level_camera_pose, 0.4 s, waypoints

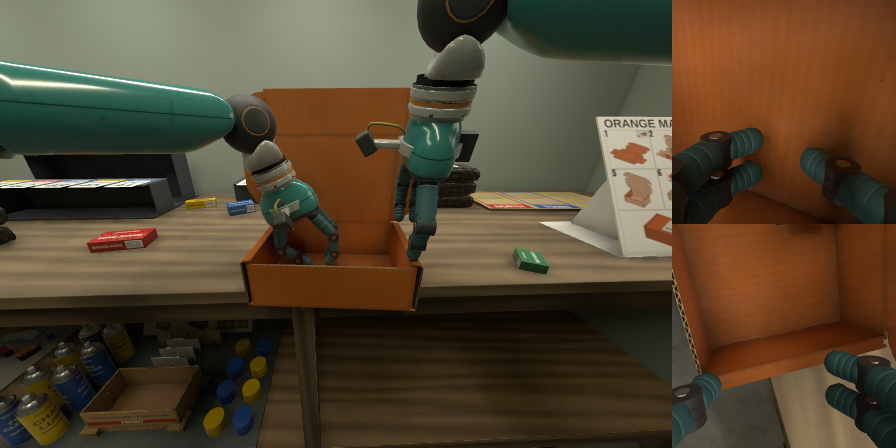R 107 127 298, 1 97 26, 14 -26 96, 65, tips 0 -48 145, 12 33 147, -12 34 147. L -35 210 350, 35 93 11, -94 35 -1, 23, tips 0 19 144, 12 -21 147, -12 -21 147. Base. Head -2 23. Camera 1055, 0 38 92, 100 0 0
R527532325501597526514474596065t500500500i500500500m500500500 L491553338535593511406535499023t500500500i500500500m500500500 B500500500 E500500

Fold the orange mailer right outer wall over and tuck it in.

R529533328501597525444479580049t500509499i500492499m500491499 L491557337535593510406535499050t500526504
